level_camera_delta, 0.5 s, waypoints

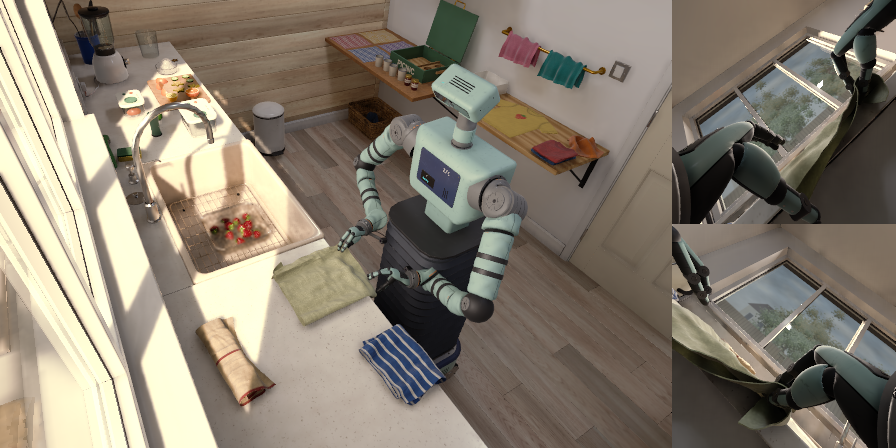R 86 1132 1118, -59 54 -60, -39 -84 -38, 0, tips 12 31 106, 18 42 106, 3 41 107. L 197 1156 985, -87 44 -23, 42 90 12, 81, tips 12 9 103, 18 -86 105, 3 -89 105. Base. Camera 2063, 4 67 74, 100 -6 0

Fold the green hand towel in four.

R499492500500500500500t503526489i498485493m501491495 L500503501t500502500i500498499m500500500 B500500500
